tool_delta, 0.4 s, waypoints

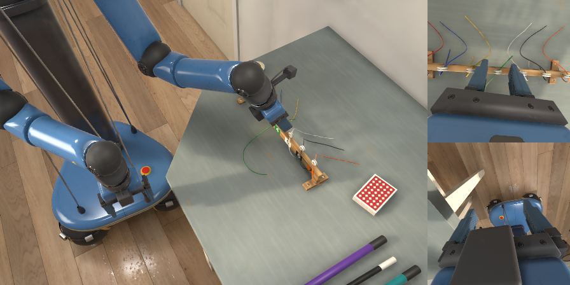R -286 871 419, 0 100 0, -92 0 -40, 94. L 118 798 613, 41 90 16, 38 -1 -92, 42. Camera 1676, -7 82 57, 100 8 0

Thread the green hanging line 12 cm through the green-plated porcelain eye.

R500500500 L516504505505488490500
